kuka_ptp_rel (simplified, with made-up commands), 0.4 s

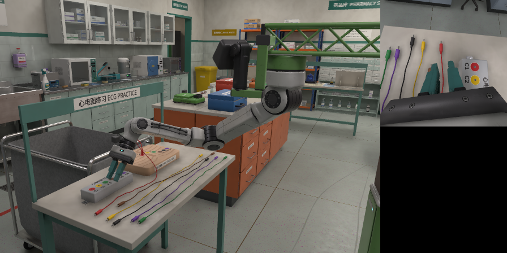R joints 26 51 -63 87 71 -77 127, 931 202 111, 9 63 -77, 98 8 18, 21. Torso joints 446. Base. Camera 245 1114 625, 35 -90 -26, -93 -37 1

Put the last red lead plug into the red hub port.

PTP_REL {A1 -4.81, A2 -4.51, A3 4.26, A4 -9.97, A5 5.28, A6 6.34, A7 -0.69}
